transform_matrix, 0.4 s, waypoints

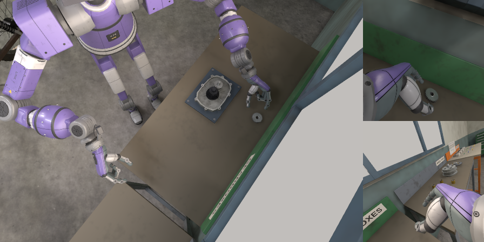R 552 -201 161, 58 58 -57, 71 -71 0, 30, tips 15 16 124, 15 77 126, 7 44 74, -10 40 66. L 561 411 43, 63 -47 -62, -59 -81 1, 41, tips 15 -9 124, 15 -85 126, 6 -43 74, -10 -41 66. Base. Camera 711 -52 1081, -24 13 -96, 49 87 -1
right matrix: 0.409 0.705 0.579 0.552 0.402 -0.709 0.580 -0.201 0.820 -0.004 -0.573 0.161; gripper: 0.030; thumb: 0.015 0.016 0.124; index: 0.015 0.077 0.126; middle: 0.007 0.044 0.074; ring: -0.010 0.040 0.066
left matrix: 0.502 -0.591 0.632 0.561 -0.361 -0.807 -0.468 0.411 0.786 0.007 -0.618 0.043; gripper: 0.041; thumb: 0.015 -0.009 0.124; index: 0.015 -0.085 0.126; middle: 0.006 -0.043 0.074; ring: -0.010 -0.041 0.066
base: 0.000 0.000 0.000

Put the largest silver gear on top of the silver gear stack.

right matrix: 0.408 0.706 0.579 0.551 0.401 -0.709 0.580 -0.201 0.820 -0.005 -0.572 0.161; gripper: 0.029; middle: 0.007 0.044 0.073; ring: -0.010 0.040 0.065
left matrix: 0.501 -0.592 0.631 0.564 -0.363 -0.806 -0.468 0.410 0.786 0.006 -0.619 0.036; index: 0.015 -0.086 0.126; middle: 0.006 -0.044 0.074; ring: -0.010 -0.041 0.065
